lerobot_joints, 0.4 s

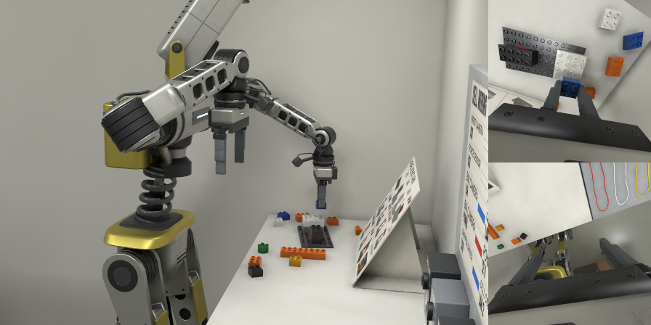R joints 113 68 -78 134 -59 107 -109, 270 -240 370, 0 0 -100, 0 -100 0, 110. L joints 27 91 -52 100 -94 66 28, 322 497 97, -1 1 -100, -30 95 2, 31. Torso joints 476. Base. Camera 741 -1620 687, -30 93 -21, 95 31 1
{"right_j1.pos": 113.0, "right_j2.pos": 68.3, "right_j3.pos": -77.8, "right_j4.pos": 133.9, "right_j5.pos": -59.5, "right_j6.pos": 107.3, "right_j7.pos": -108.8, "right_grip.pos": 100, "left_j1.pos": 27.1, "left_j2.pos": 91.5, "left_j3.pos": -52.2, "left_j4.pos": 100.3, "left_j5.pos": -94.0, "left_j6.pos": 65.9, "left_j7.pos": 28.0, "left_grip.pos": 28, "t1.pos": 475.6, "forward.pos": 0.0, "left.pos": 0.0, "turn_left.pos": 0.0}

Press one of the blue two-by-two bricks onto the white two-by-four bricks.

{"right_j1.pos": 113.0, "right_j2.pos": 68.4, "right_j3.pos": -77.7, "right_j4.pos": 133.9, "right_j5.pos": -59.5, "right_j6.pos": 107.2, "right_j7.pos": -108.8, "right_grip.pos": 100, "left_j1.pos": 24.2, "left_j2.pos": 93.0, "left_j3.pos": -55.2, "left_j4.pos": 103.9, "left_j5.pos": -94.9, "left_j6.pos": 60.4, "left_j7.pos": 30.9, "left_grip.pos": 18, "t1.pos": 475.6, "forward.pos": 0.1, "left.pos": 0.0, "turn_left.pos": 0.0}
